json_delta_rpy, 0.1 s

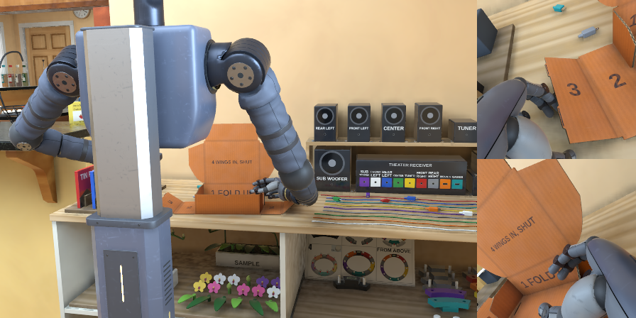R 599 -121 71, 2 98 -20, 99 1 13, 39, tips 15 20 124, 24 74 125, 7 74 125, -10 40 66, -21 39 59. L 499 215 21, 3 -30 -95, -98 -22 4, 52, tips 15 -13 124, 24 -80 125, 6 -80 125, -10 -40 66, -22 -39 60. Base. Camera -1089 -504 479, 95 25 -17, 25 -97 -3

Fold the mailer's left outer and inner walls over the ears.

{"right": {"grip": 0.43}, "left": {"position": {"x": 3.8, "y": -12.3, "z": 1.9}, "rotation": {"roll": -1.3, "pitch": -3.6, "yaw": -1.4}}}
